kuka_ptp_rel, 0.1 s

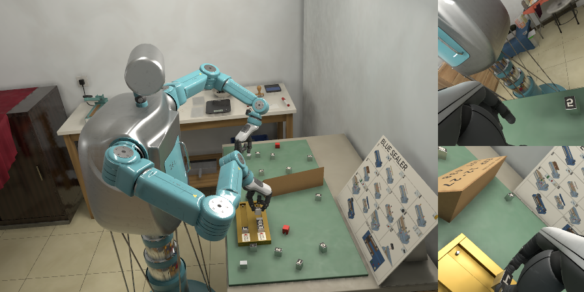R joints 73 22 -90 114 39 -88 84, 413 -21 71, -13 -2 -99, 98 14 -13, 8, tips 15 30 124, 15 61 125, 6 45 63. L joints 100 71 -120 98 125 -78 -118, 333 360 77, 0 -1 -100, 67 74 -1, 23, tips 15 -21 124, 15 -73 125, 6 -43 74. Torso joints 355. Base. Camera 498 -1062 912, -17 86 -48, 99 14 -10

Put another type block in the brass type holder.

R: PTP_REL {A1 0.00, A2 0.02, A3 0.00, A4 0.05, A5 -0.01, A6 -0.02, A7 0.02}
R: GRIP(0.0)
L: PTP_REL {A1 -0.41, A2 0.21, A3 0.06, A4 -1.74, A5 -3.54, A6 -4.33, A7 -7.49}
